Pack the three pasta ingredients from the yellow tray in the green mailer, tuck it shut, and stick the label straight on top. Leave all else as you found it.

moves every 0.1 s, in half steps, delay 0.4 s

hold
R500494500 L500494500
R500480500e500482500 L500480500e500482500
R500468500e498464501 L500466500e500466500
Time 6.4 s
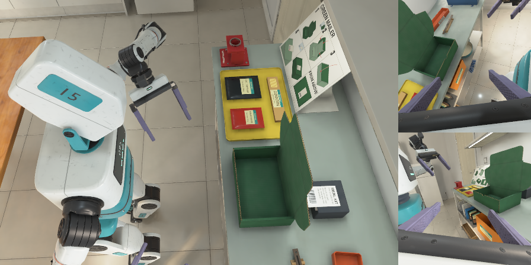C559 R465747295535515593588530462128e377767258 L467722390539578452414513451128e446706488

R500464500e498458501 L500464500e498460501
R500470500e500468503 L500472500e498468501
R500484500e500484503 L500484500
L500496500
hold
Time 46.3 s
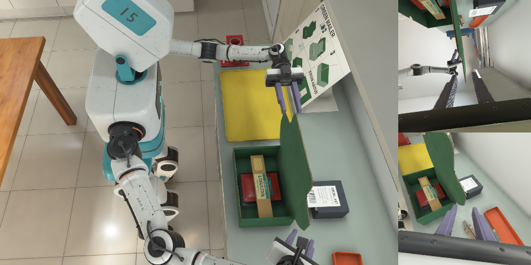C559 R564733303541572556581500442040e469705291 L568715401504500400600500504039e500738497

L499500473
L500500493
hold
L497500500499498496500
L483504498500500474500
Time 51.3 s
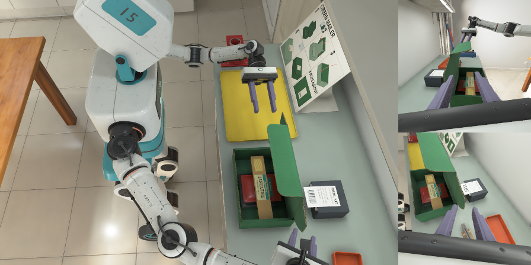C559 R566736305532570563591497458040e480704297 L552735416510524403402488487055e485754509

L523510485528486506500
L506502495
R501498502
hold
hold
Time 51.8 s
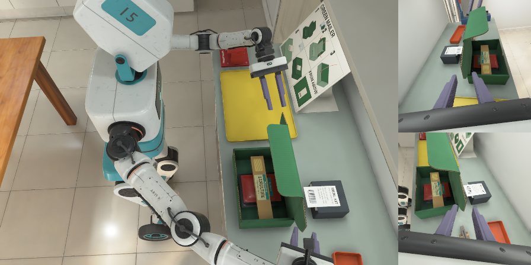C559 R567737307527570565594495466040e486703302 L564737419524565427404505473040e498733507

R505518524500502500491 L503512475500496500489
R509534548500506500481 L506526452500492497477
R510540555502510499500 L506532442500488497500
R507536555500516497477 L506532445500482500471
R496524541502532499500 L497526454501474502500
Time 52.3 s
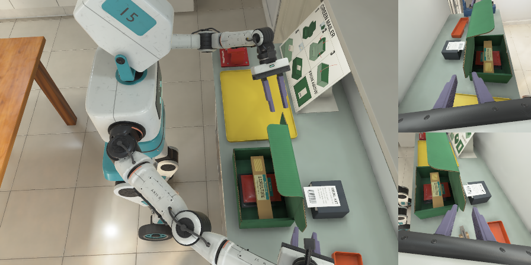C559 R567737307527570565594495466040e486702302 L564738419524566429404505472040e498733507

R487512523503546500500 L489520463504466502497
R484508512503554500500 L488516471505458504500e501514472
R485506509503556500500 L488512481504450505503
R485504509504554502500 L487508487502448503500
R486504511504554502500 L489504489502448503500
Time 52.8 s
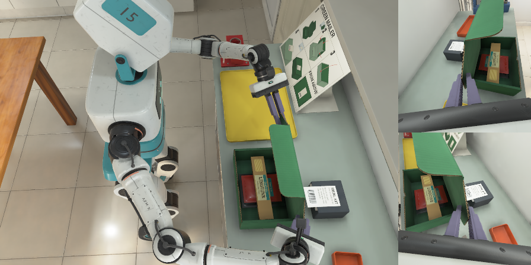C559 R569746320538570560587494452018e470711292 L565745406535566434409505458010e499737501

R487502513504556502500 L491502489501448504500
R487502513504556502500 L490500487499448506500e517474444
R490502513504556502500 L489500489499446506500e521456449
R491502512505556504500 L493498490498450504512e521444449
R494500512504550502500 L499496498500486500500e516446505
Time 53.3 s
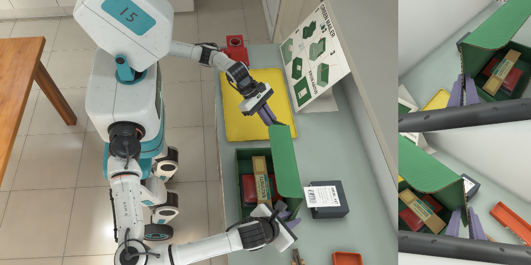C559 R564747322564570531547496412018e447707284 L561747401559570460441504420007e501738487

R497498510503542500500 L505496509500534497511
R499498511503538500500 L505498516501560494500e492500597
R499498511501536502500 L502498519501564494507e484504598
R499500508501536502500 L492486532498554494500
R498500507503536500500 L478470547495542494506
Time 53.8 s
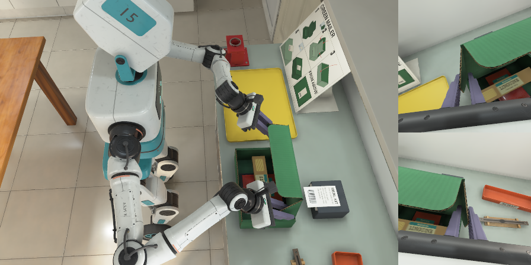C559 R561747325571571502502500400017e451708284 L560747398568571481470502405019e505727481

R498500507501526502500 L474464558495536491500
L478462560496532488513
L506468544501538482500
L537478522506550475514
R502500499 L554484514509556473500
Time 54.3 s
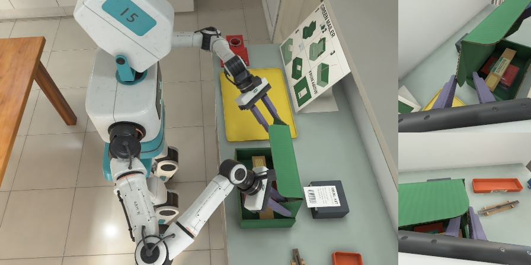C559 R561747328567571479466503406017e465711289 L557742408552566446425505434044e498728512

L555486513509556473504
L544486499510556470500
L531492484510556470500
L519498473510556470500
L514498466510554470500
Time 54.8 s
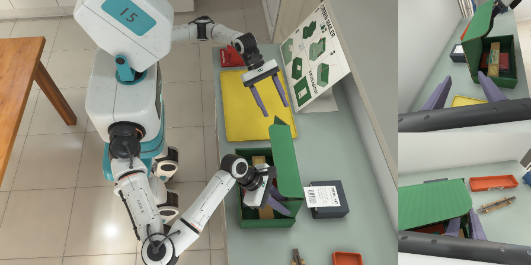C559 R561747328566571477464503407017e466711289 L564735417537559428407525472075e496725518

L508500474507536480500
hold
L501500502500502497500
hold
hold
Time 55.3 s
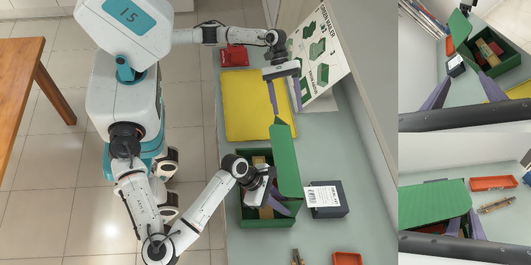C559 R561747328566571477464503407017e466711289 L571733411513558420416549523075e504721502

L497508480
L492514460500502503500
L479512456
L467506460500502500500
L467504460
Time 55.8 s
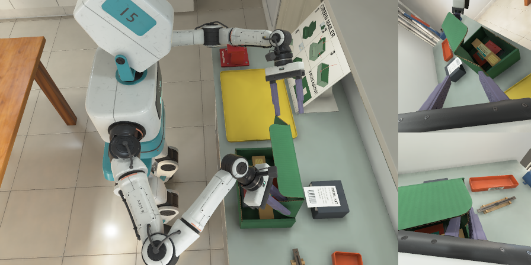C559 R561747328566571477464503407017e466711289 L571733410512559420418551525075e504721501

L471502456
L478502451
L485500451
L493500468
hold
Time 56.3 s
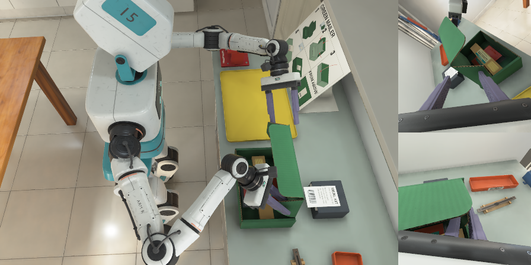C559 R561747328566571477464503407017e466711289 L565736400510559420418550527074e504723499

hold
hold
R486504508500486493504 L490504500501502494500
R472506516499472488508 L479510499501504489500
R465508517498468491500 L476512498502506486500
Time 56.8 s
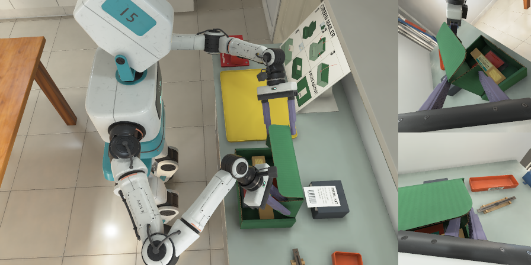C559 R561747328566571477464503407017e466711289 L561736391510559420418550527075e505723495

R468508514498466494512 L478512497501506489500
R471510512496466495500 L478514497501506489500
R472510509496466498500 L475516497501508489500
R473508508498466497500 L476516495501508489500
R475510507499466496500 L476518495503508488500
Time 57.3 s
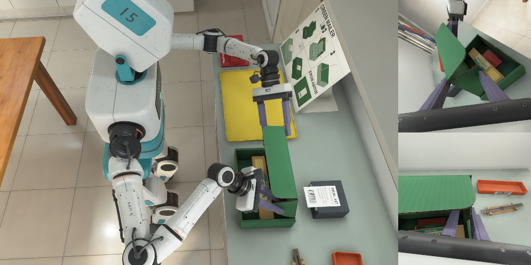C559 R554749332575566492487503401029e450709284 L557738390512559420424557531075e504725498

R477514503500466497500 L476518495503508488500
R477516500500464497503 L479518496501508489500
R477518500502464496500e457488503 L479520496501508489500
R479520499501466494500 L482520496503506488500
R480520497502468493500 L482520496503506488500
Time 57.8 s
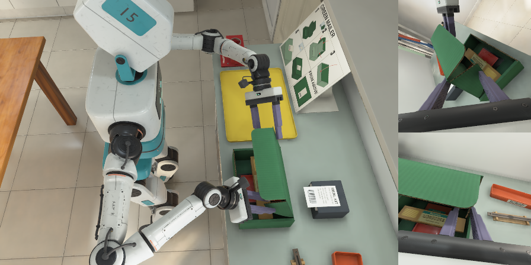C559 R547752333576564515519500402030e433703283 L550742390513558420434565537075e502729502

R482520496504470495500 L482522496503508490500
R489512499502480496500 L490514497502506493500
L498506497
hold
L499502498501500502500
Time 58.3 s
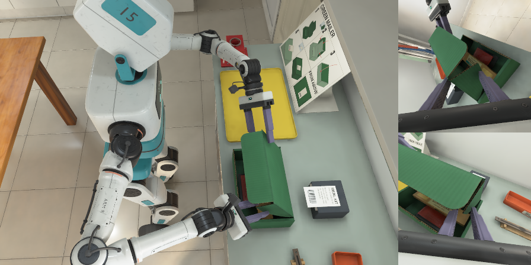C559 R542757332571560537546500411033e425700284 L546747389515558420443571541075e500732504

hold
hold
R493500488498488501500 L494502512501498502500e495508509
R483502478495476504500 L488500524501496502500
R460508478495464506500 L492500519
R441510480493456508514
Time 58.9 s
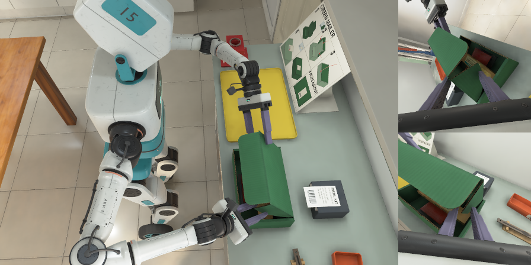C559 R541758332570559541551500414033e424700284 L545748389515558420445572542075e499733505

R446490466494456505500 L500500500500500500500
R461466452495458504529 L499502498
R476448453496458501500 L494506499500502497500
R488442461495458496527 L490514497502504493500
R499452486491456489500 L490518497503506490500
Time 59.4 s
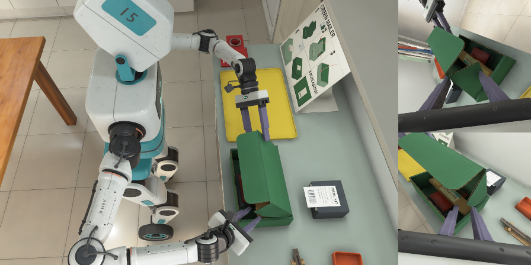C559 R531759327552564557574500433033e422703284 L543748392516559421444572542075e498734508

R509462508491456485506 L490518497503506490500
R515468519489456483500 L490518497502506493500
R516468521491456482506 L492520499502506493500
R513468520491456482500 L492520499503504490500
R512472519491460485500 L492520499503504490500
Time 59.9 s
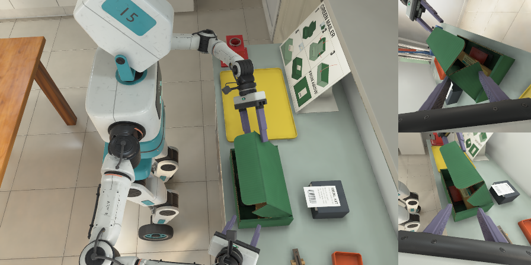C559 R527745319529565570595492468074e435705283 L542750392517558421450574544075e497735509

R509482511495476491500 L493520498504506492500
L495520496504506492500
L495512496
R500502500500500500500
R500502500 L499502498
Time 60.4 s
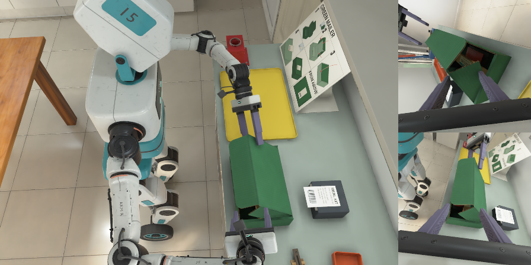C559 R530737323512568572597476506080e449706284 L539754392519558421457578547075e495737510

hold
R499500506
R496506544 L496502501
R492510582500498500500 L490502503500498500500
R490512601 L486502505500496500500
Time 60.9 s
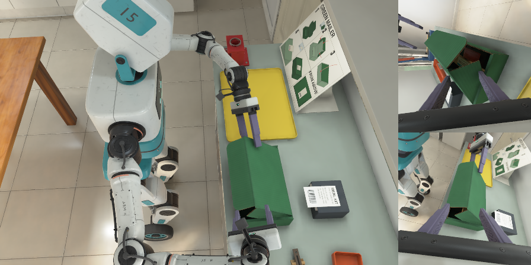C559 R530737324510568573596475510080e451706284 L538757392519558421461578549075e495738510

R491510603 L490502507
R490512601500498500500 L494502505
R490514599
R491518590e517498502
R491522577e517498502
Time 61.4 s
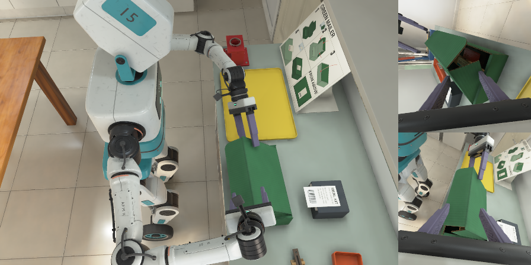C559 R529739342509568572596475511080e449706284 L536757392520558421460579548075e494739512

R490528566e517502502
R491530555e515506503 L501500504501500502494
R496516531e508502501 L509498531501498502500
R497504510 L521498557501494504474
L546508550498490514500
